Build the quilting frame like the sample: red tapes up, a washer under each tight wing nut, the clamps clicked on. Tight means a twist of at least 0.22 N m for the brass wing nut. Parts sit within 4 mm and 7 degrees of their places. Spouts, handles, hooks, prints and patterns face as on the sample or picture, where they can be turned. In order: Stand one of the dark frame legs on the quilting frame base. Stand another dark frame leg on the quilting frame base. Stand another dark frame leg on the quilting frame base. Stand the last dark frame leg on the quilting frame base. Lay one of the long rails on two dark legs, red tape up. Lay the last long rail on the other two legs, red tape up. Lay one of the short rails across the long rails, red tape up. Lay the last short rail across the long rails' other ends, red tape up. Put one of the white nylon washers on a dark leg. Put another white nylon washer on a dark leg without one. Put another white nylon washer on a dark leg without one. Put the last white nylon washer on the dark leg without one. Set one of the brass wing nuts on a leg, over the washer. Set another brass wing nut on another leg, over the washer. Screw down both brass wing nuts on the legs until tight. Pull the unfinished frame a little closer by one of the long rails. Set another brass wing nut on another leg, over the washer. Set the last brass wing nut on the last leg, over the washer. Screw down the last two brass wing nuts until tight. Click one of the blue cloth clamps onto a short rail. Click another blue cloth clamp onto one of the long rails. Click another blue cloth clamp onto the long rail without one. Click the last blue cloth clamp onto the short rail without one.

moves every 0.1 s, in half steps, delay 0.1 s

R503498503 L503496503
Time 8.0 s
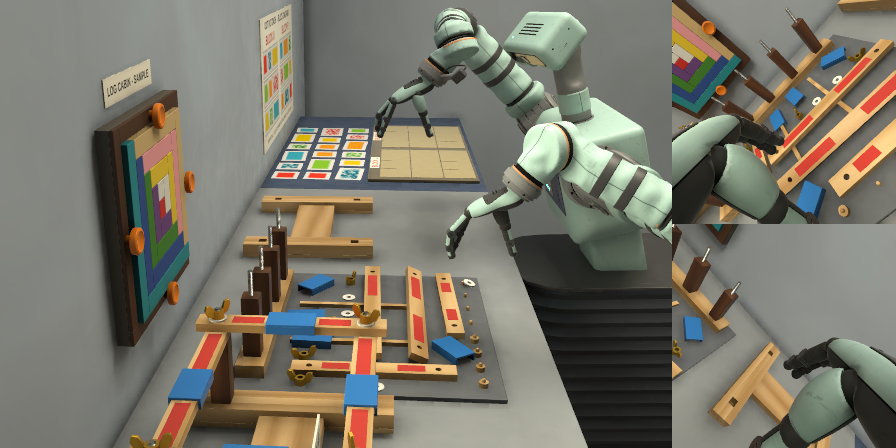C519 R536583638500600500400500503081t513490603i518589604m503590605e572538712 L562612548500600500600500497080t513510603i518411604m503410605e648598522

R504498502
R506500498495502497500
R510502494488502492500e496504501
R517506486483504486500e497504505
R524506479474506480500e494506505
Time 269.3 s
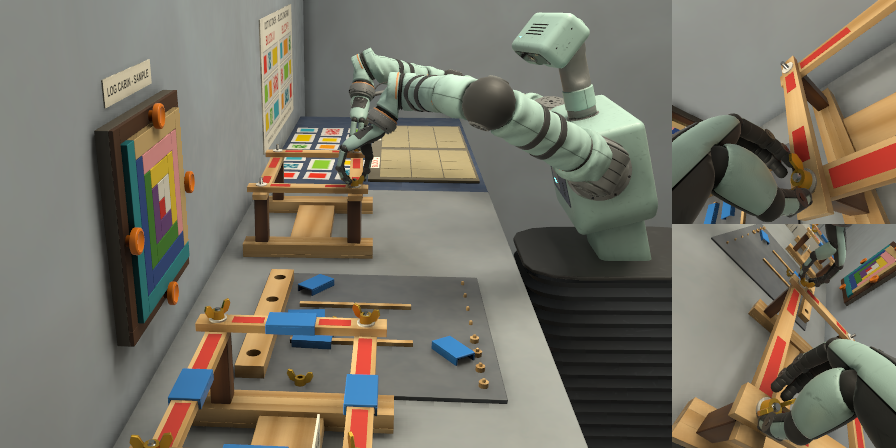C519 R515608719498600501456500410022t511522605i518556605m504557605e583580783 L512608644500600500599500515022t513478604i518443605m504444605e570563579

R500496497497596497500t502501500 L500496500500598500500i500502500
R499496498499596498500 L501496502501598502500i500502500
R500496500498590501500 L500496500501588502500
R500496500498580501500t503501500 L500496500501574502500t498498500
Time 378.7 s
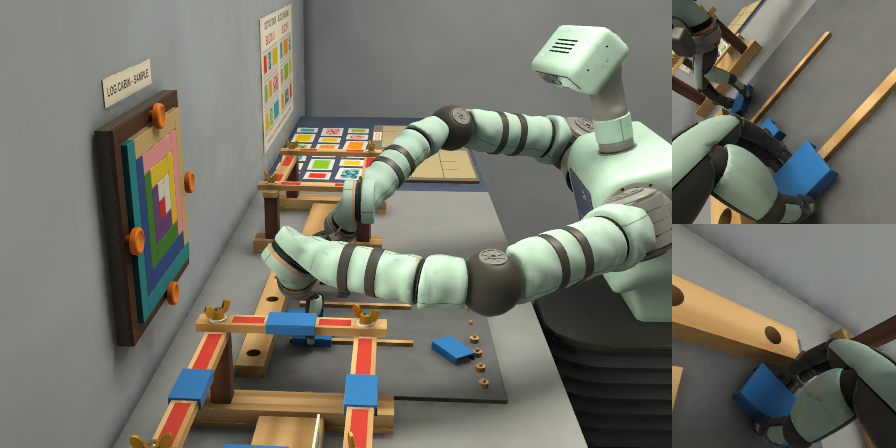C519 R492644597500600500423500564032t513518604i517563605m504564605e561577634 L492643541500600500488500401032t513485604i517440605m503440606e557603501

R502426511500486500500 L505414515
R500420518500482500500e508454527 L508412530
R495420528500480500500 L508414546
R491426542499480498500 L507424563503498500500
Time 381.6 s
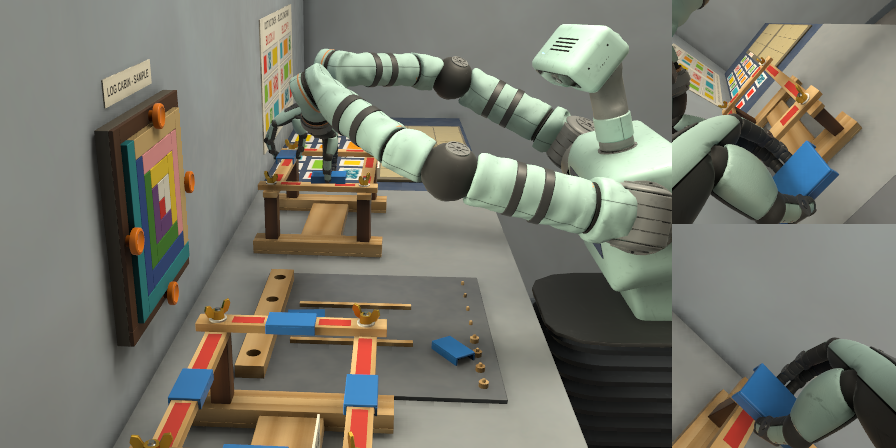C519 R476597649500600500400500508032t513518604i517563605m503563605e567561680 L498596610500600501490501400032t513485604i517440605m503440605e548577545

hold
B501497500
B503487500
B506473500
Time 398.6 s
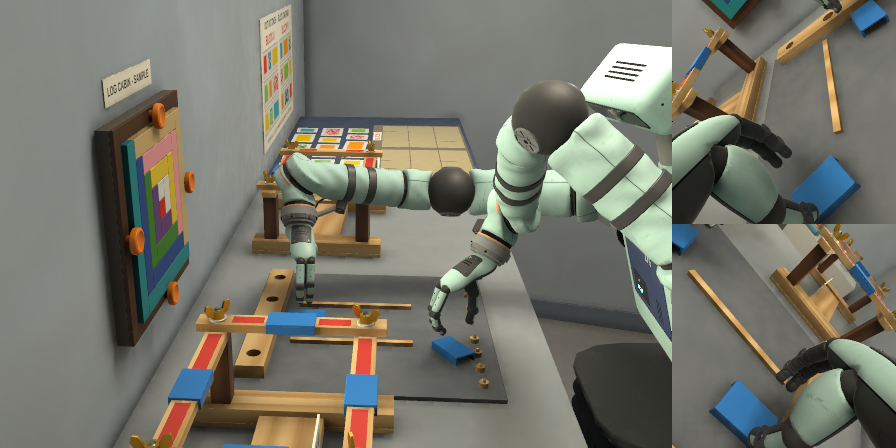C519 R489636561500600500502500400048t513509605i518570605m503570605e556601598 L549636531500600499587500549047t512490604i518431605m503431605e569544487

L500496497
hold
hold
hold
R504522499 L503522500503500500500
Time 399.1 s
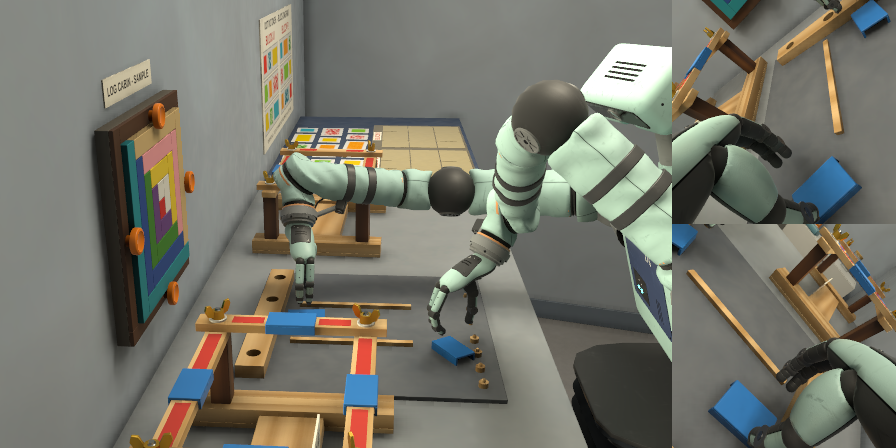C519 R489636561500600500502500400048t513509605i518570605m503570605e556601598 L549636531500600499587500549047t512490604i518431605m503431605e569544486

R506546498 L501546502
R504548499 L501548502e495524531
R504536499 L503536500e506512532
R506518498 L503516497e506506519
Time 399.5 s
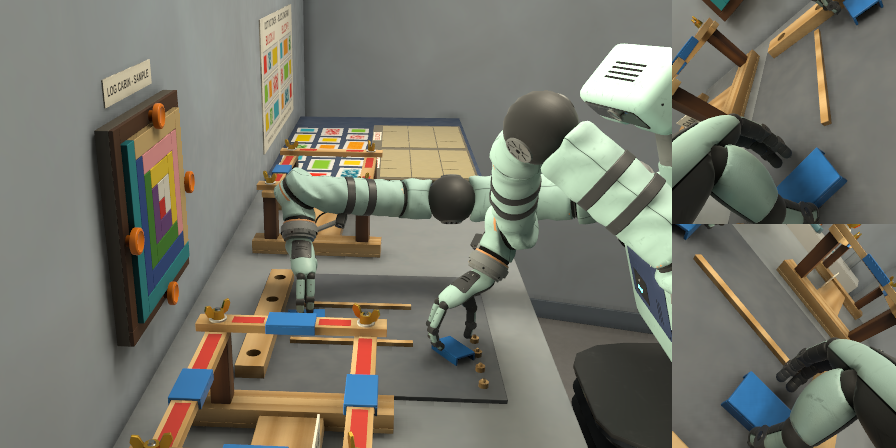C519 R489645561500600500502500400048t513509605i518570605m503570605e557607598 L549645532500600500587500549047t512490604i518431605m503431605e568548492

R506502498 L503502497e500504506
hold
hold
Rt500503500i500497500m500497500 Lt500497500i500503500m500502500
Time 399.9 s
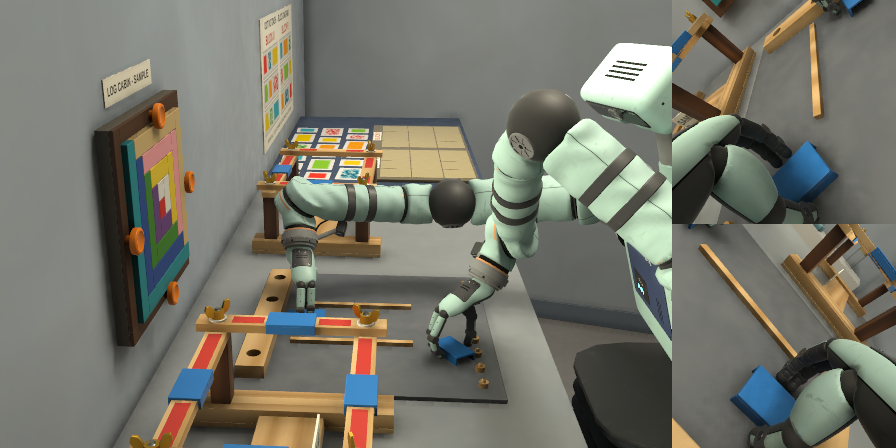C519 R489647561500600500502500400048t513509605i518570605m503570605e557607597 L549646532500600501587500549047t512490604i518431605m503431605e569548493

Rt500509500i500491500m500492500 Lt500495500i500509500m500508500
Rt500502500i500499500m501500500 Lt500495500i500510500m500510500
Rt500510499i499494500m501497500 Lt500495500i500505500m500505500
Rt500502500i500497500m500497500 Lt500499500i500504500m500505500
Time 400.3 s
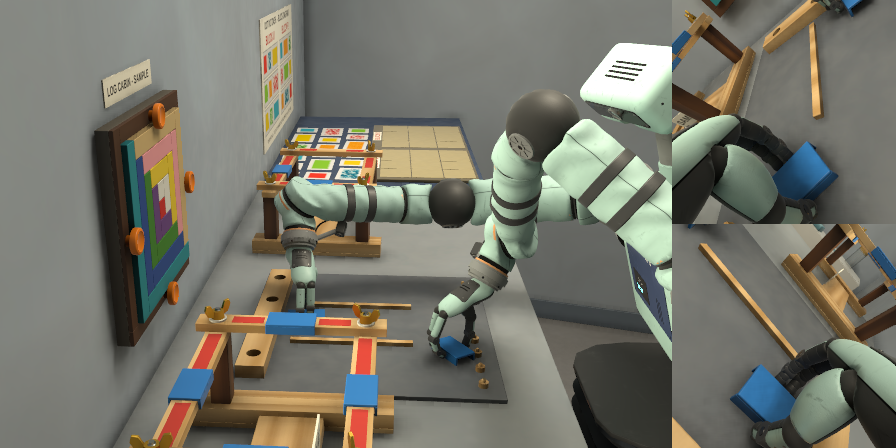C519 R489647561500600500502500400039t513514605i518565605m503566605e557607598 L549646532500600501587500549036t512487604i518438605m503438605e569548493

Rt500504500i500495500 Lt501492499i499504499m500501499
Rt500498500i500500499m500498500 Lt501483497i499510498m500504499
Rt501510498i500495499 Lt502474494i499514497m500506498
Rt501520496i499489498m500496499 Lt502476494
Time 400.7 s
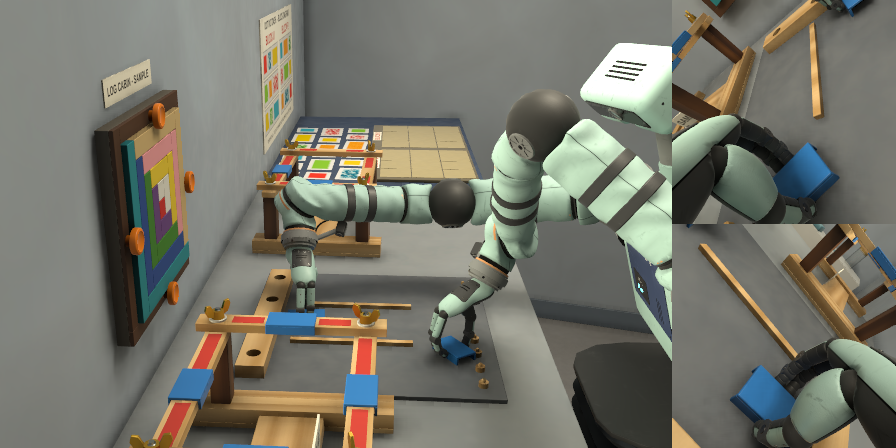C519 R489647561500600500502500400036t513515605i518563605m503563605e557607598 L549646532500600501587500549033t513485604i517439605m503439605e569548493

Rt502526493i499484497m500494498 Lt502476494i500516496m500509498
R504492499m500493498 L502494499
R504476499t502524493i500482496m500491498 L502478499500502500500i500517495
R506458498500502500500 L502456499501506502500
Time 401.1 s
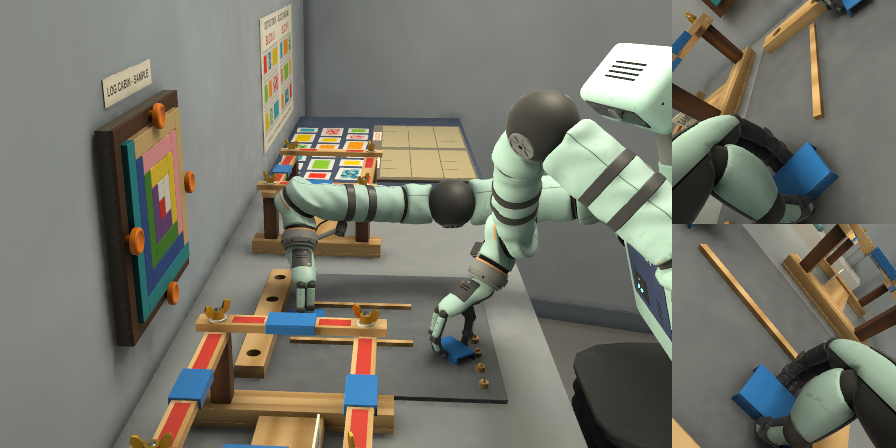C519 R489646561500600500502500400033t513518604i517563605m503564605e557606598 L549646532500600501587500549032t513484604i518439605m503439605e569547492

R507438499 L500434497501514502500
R508422501500504500500 L494418500500522500500
R511412506502506499500 L484410503498528501500
R516412515502506499500e503452516 L476410505498528501500
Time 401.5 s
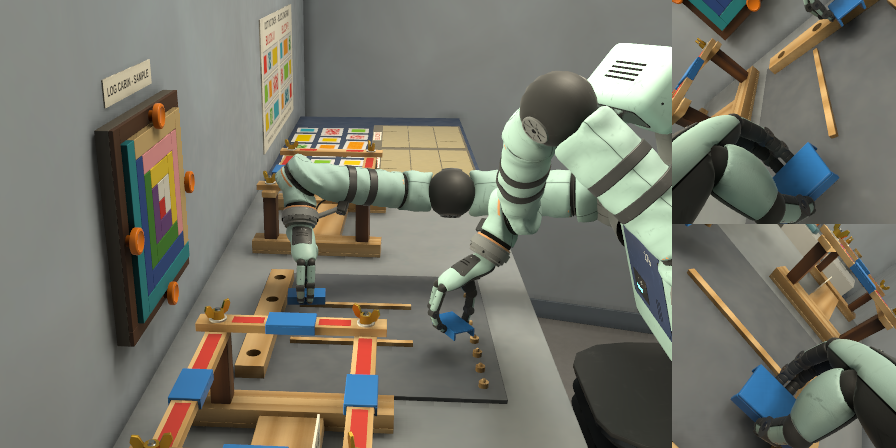C519 R490632562500600500499500400032t513518605i518562605m503563605e557599600 L547630532499600501593500537032t512485604i518440605m503439605e572538481

R520414523500506500500 L465414509500528500500
R525416529500506500500 L454418511500530500500
R530418535500506500500 L445424513500530500500
R533426538500504500500 L439432516500528503500
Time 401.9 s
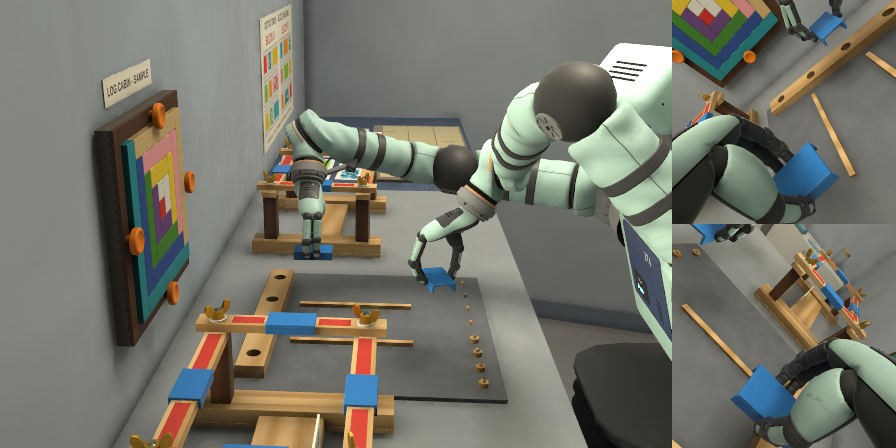C519 R494613568500600501494501400032t513518605i518562605m503563605e560590608 L538612535500600500599500515032t512485604i518440605m503439605e570537469

R533434538500504500500 L441440514500526503500
R530444535500504500500 L450448512501524502500
R524456527499504498500 L460458509501520502500
R520466520 L470468505501514502500
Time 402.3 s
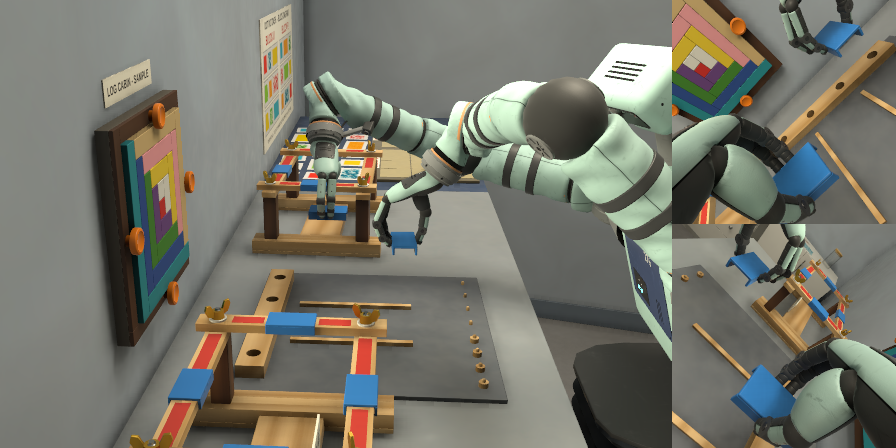C519 R500600576499600500491500400032t513518605i518562605m503563605e564584615 L526600538499600500600501496032t512485604i518440605m503439605e566541464

R514480509 L484482503
L497492500500502500500
hold
hold
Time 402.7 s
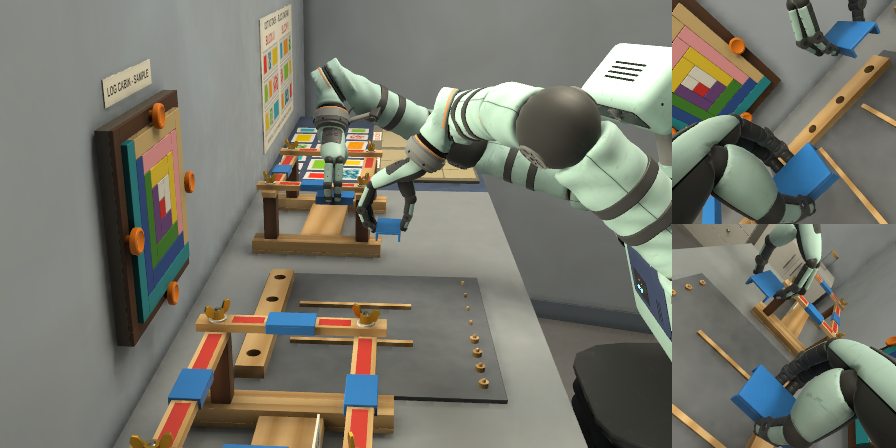C519 R502597578500600500490500400032t513518605i518562605m503563605e565583616 L522597539499600500600501491032t512485604i518440605m503439605e565542464

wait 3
L504498499
hold
hold
L503496497
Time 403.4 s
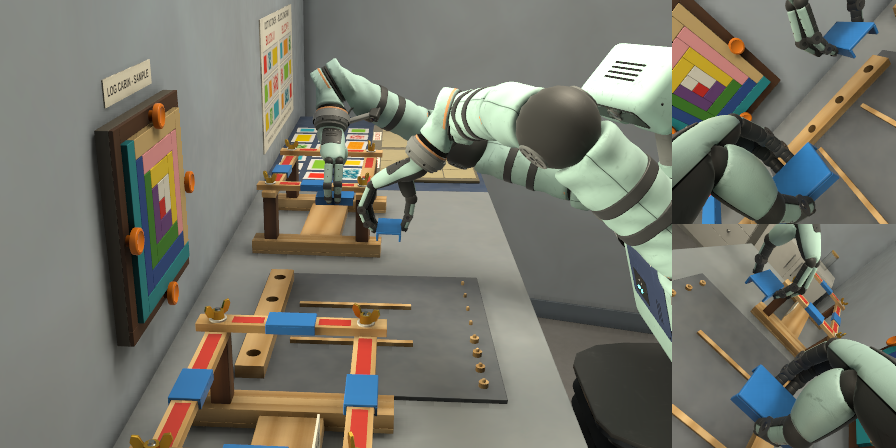C519 R502597578500600500490500400032t513518605i518562605m503563605e565583616 L523597539499600500600501491032t512485604i518440605m503439605e566542464

hold
B500498500
B501493500
R503496500 B502486500
B502479501
B502471501
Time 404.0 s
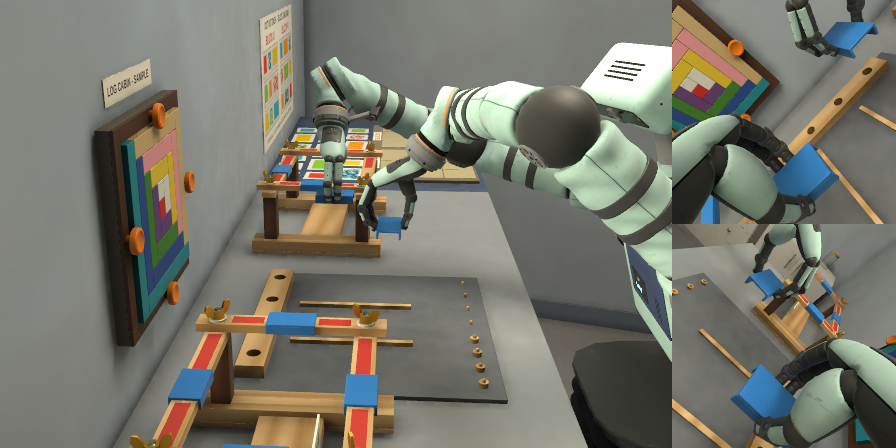C519 R501596582500600500490500400032t513518605i518562605m503563605e565583622 L522597542499600501600501491032t512485604i518440605m503439605e565542470

B503464500
B504458500
B505453501
B506448501
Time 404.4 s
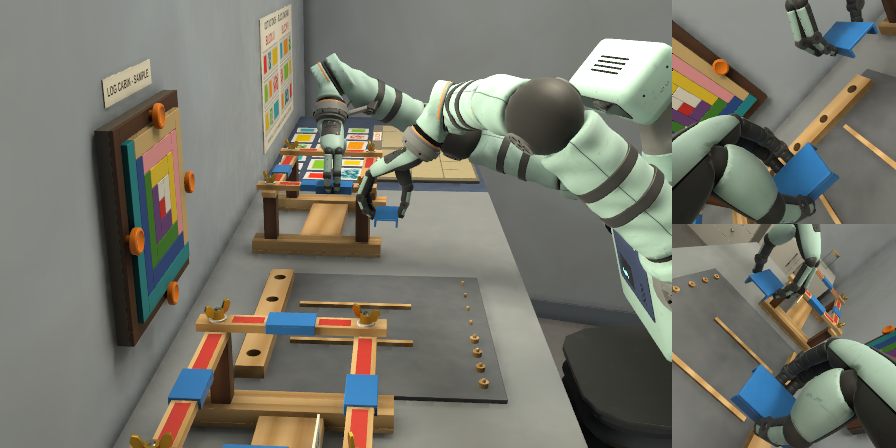C519 R501596599500600500491500400032t513518605i518562605m503563605e564583640 L522597560499600500600501491032t512485604i518440605m503439605e565542488

B506443501
B506439501
B506436501
B506433501
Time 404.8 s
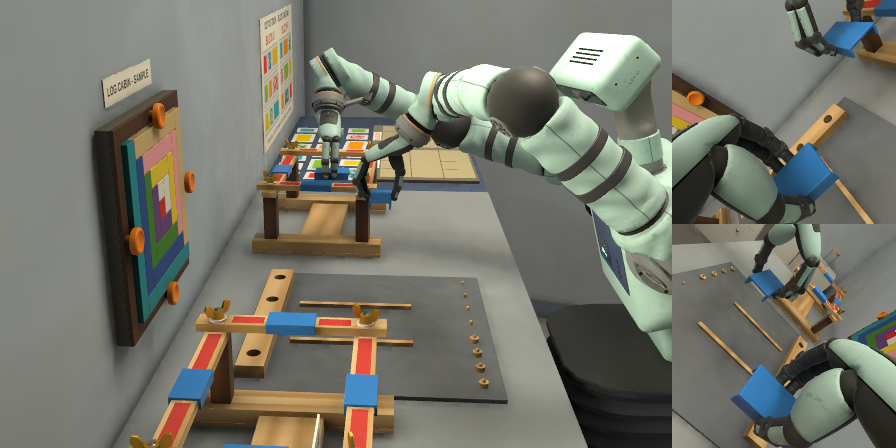C519 R500597625500600500491500400032t513518605i518562605m503563605e563583667 L521597585499600500600501491032t512485604i518440605m503439605e564542515

B507431501
B507431501
B507431501
B507432501
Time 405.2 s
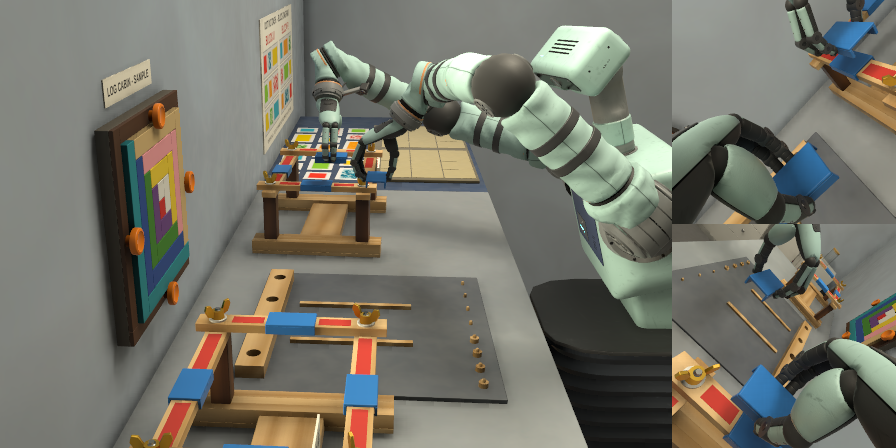C519 R499597656500600500491500400032t513518605i518562605m503563605e562583698 L520597616499600500600501492032t512485604i518440605m503439605e564542546

B506433501
B506436501
B506439501
B506443500
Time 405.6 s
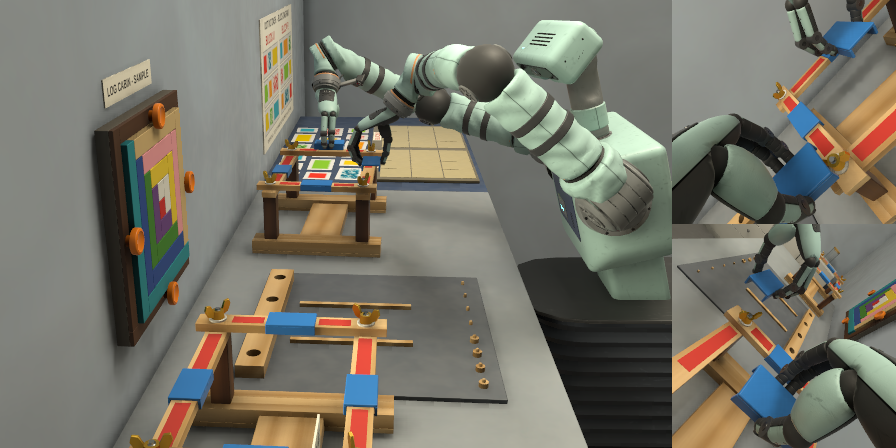C519 R498597685500600500492500400032t513518605i518562605m503563605e561583727 L519597646499600500600501492032t512485604i518440605m503439605e563542574

B505447501
B505453501
B504458501
B503464500
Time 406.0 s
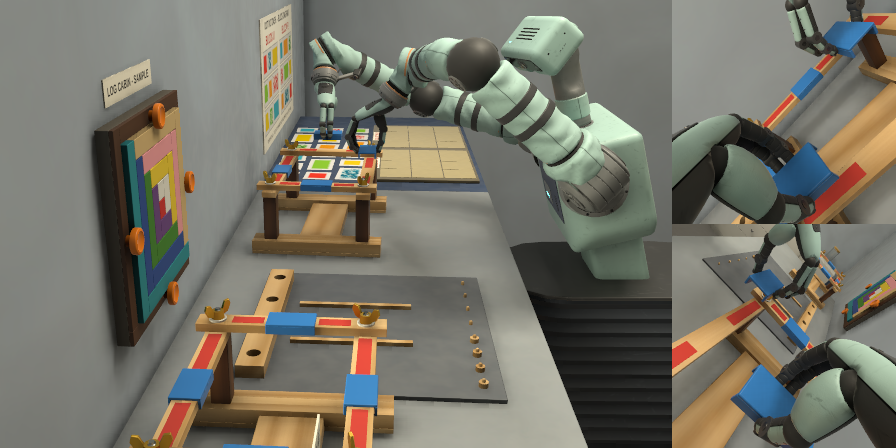C519 R497597708500600500492500400032t513518605i518562605m503563605e559583748 L518597668499600500600501492032t512485604i518440605m503439605e562542596

B503471500
Rt503525492m501492497 B502479500
B501486500
B501493500
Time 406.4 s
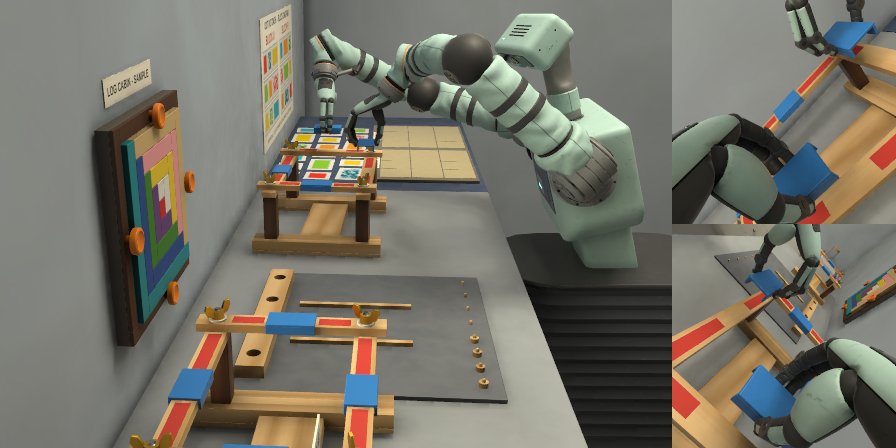C519 R496597720500600500492500400032t513518604i518562605m504563605e559583758 L518597680499600500600501492032t512485604i518440605m503439605e562542606

hold
hold
hold
hold
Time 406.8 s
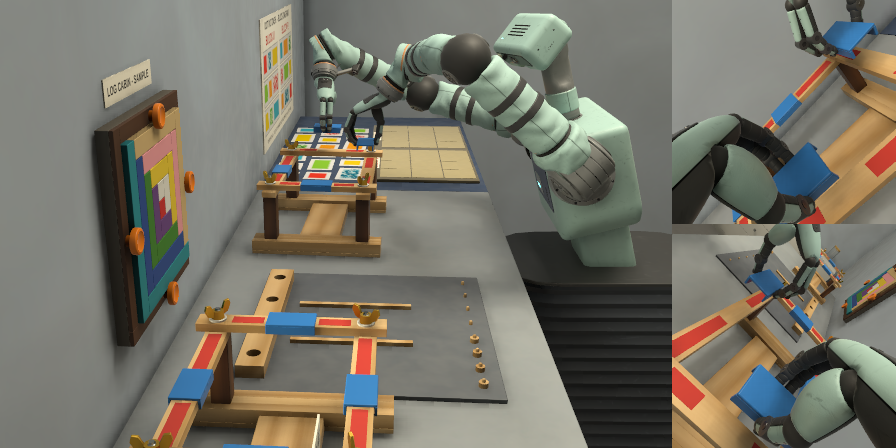C519 R496596720500600500492500400032t513518604i518562605m504563605e559583759 L518597680499600500600501492032t512485604i518440605m503439605e562542607

R505500503 L503500503
R513512515500502500500 L506520513501502502500
R518526524500504500500 L508540522501504502500
R514534519 L507548518
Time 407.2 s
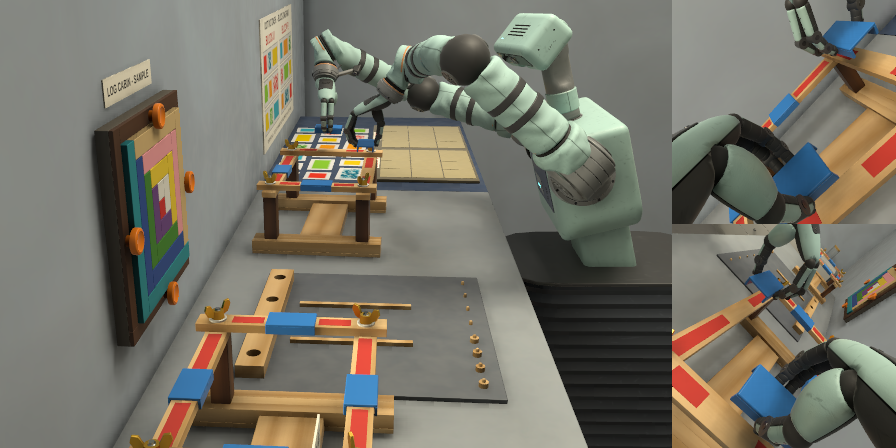C519 R498599722500600500491500400032t513518604i518562605m504563605e561586763 L518600683499600501600501491032t512485604i518440605m503439605e560544609

R508536506500502500500 L505546506501502502500
R503522497 L504526499
hold
hold
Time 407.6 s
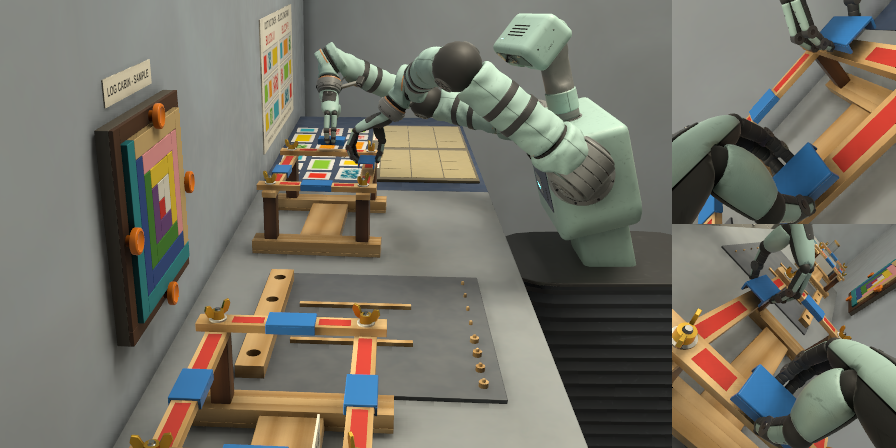C519 R498606724500600500489500401032t513518604i518562605m504563605e562590766 L519608685498600501599502490032t512485604i518440605m503439605e559546610

hold
R503510497502500496500 L503508497500498500500
R502522496501500492500 L502520496498496501500
R502522496 L502522496
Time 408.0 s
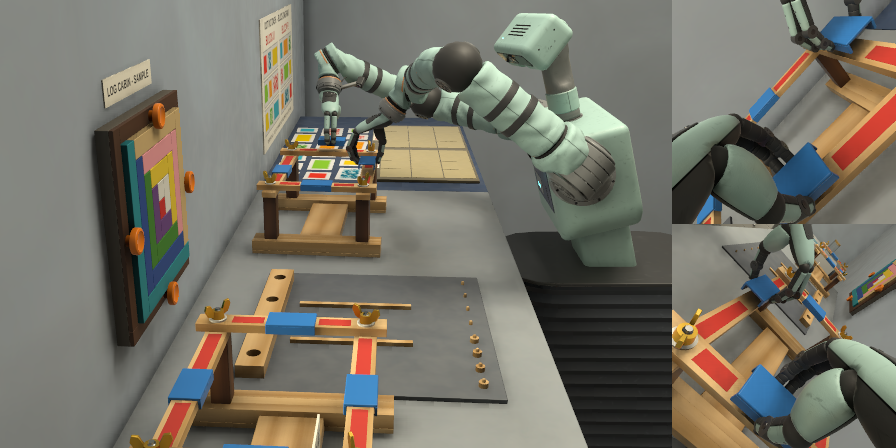C519 R499607724503600501489501401032t513518604i518562605m504563605e562591765 L519610685498600501600502491032t512485604i518440605m503439605e558546611

R502518496 L503518497500498500500
R503508497 L503508497
hold
hold
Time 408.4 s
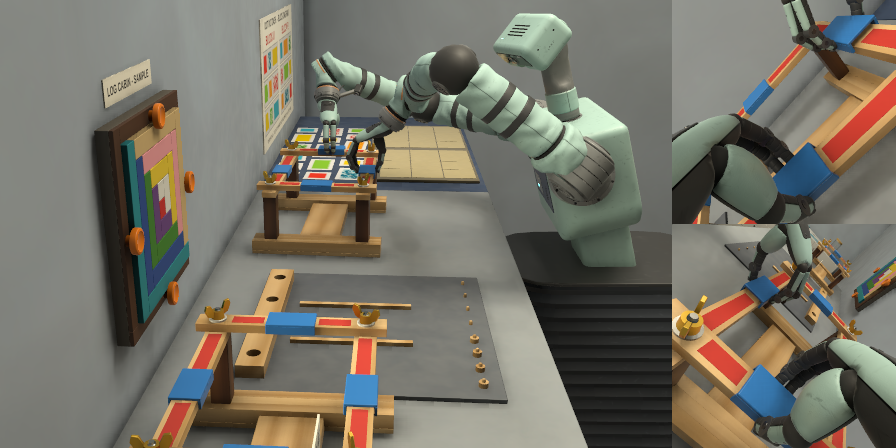C519 R499611724504600500489500401032t513518604i518562605m504563605e562592766 L519614685498600500600502492032t512485604i518440605m503439605e558547612

hold
R502504499t504530489i498479494m500490497 L502504499t502470490i498519494m501511496
R502510499t506543478i499469488m500484495 L502510499t505456479i498529488m501516493
R500512497t507547473i499466485m500483494 L502514499t506452475i499532486m501518493
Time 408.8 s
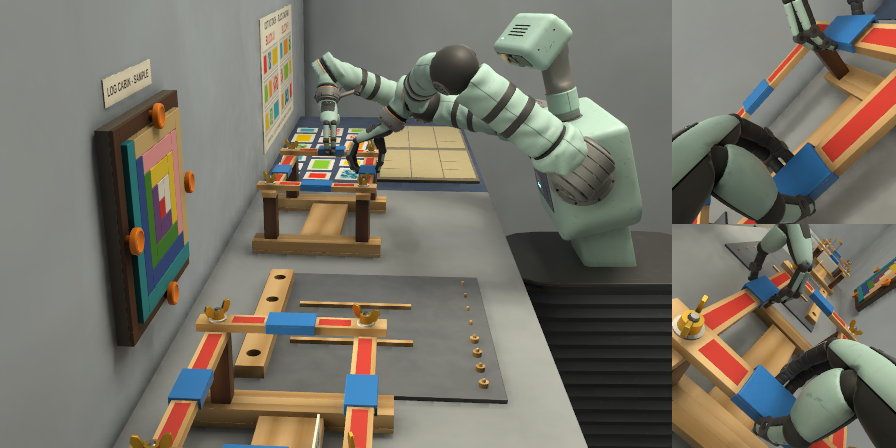C519 R498612724504600500489500401032t513518604i517562605m504563605e562593766 L519615685498600500600502492032t512484604i517440605m503439605e557548612

R500518497t507548472i501465485m500482494 L500518497t507451473i499534484m501520492
R499526498 L497524497
R497530497m500482494 L497530497m500520493
R496534498 L497532497
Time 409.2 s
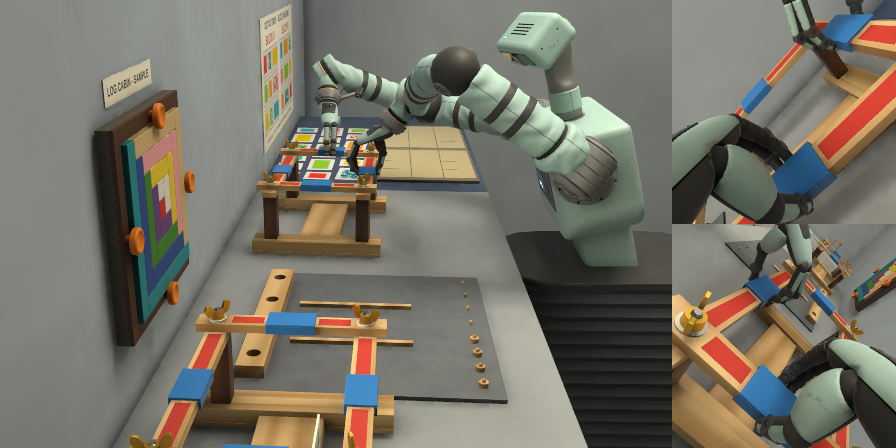C519 R499613724503600499489500401031t512518604i517562605m504562604e562594765 L519616685497600501600503492031t512483604i518440605m505439605e556549612

R497534500 L496532498
L496532498
R496522501 L497524497
R497512500 L499514498
